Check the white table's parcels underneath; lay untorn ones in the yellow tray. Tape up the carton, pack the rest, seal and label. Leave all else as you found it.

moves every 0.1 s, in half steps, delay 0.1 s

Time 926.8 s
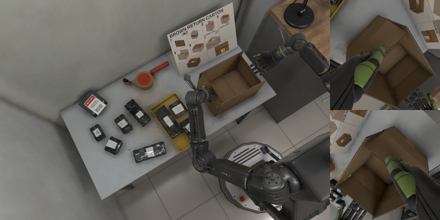C573 R596799392411513456504598521031t555604574i527644597m504656600r482645597l460623585e693799366 L555797370586513549520402491029t556396574i527358599m505346601r483359602l460377585e530798275

R499498497500500500500m501499500 L503498499500500500500i500498497
R518480508509504485500m501498502 L483480490491496515500
R536466517515506474500 L463466480485494529500m499501502
R551468523516506470500m500497504 L449468472484494530500m500501501
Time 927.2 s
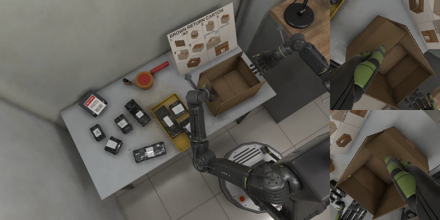C573 R597798393412519457509597524030t555604574i527644597m505654600r482645597l460623585e693799366 L553796369585519549526403494029t556396574i526359600m504347602r483358602l460377585e530798276

R554478527515506471500m500499501 L447480471486496527500
R534488518 L466488480491498515500m500500499
R513496505503500495500 L489496491496498507500m500499499
hold
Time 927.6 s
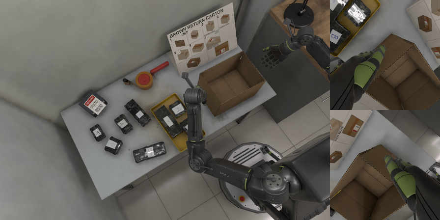C573 R606795398415536462525592531029t555604574i527644597m505653602r482645597l460623585e696791370 L544793365579537549540409503028t556396574i526359600m504347602r483358602l460377585e525789275

hold
R501526487515500506500 L510528492512500507500
R501560475530502513500 L517560482528500516500
R503588464540502519500e570562444 L524586475540500523500
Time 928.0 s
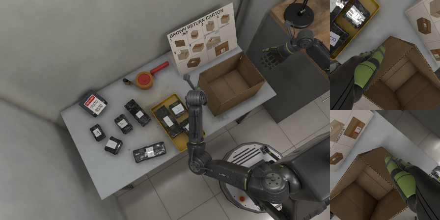C573 R606800396414537465523589539030t555604574i527644597m505653602r482645597l460623585e698792369 L545798364577538552545411498029t556396574i526359600m504347602r483358602l460377585e525791273

R504600458550502522500 L529600471546500527500
R504598458553502524500 L532598470549498527500
R505586461552502526500 L529584471552498526500
R505572464552502526500 L528570472552500526500e546546399
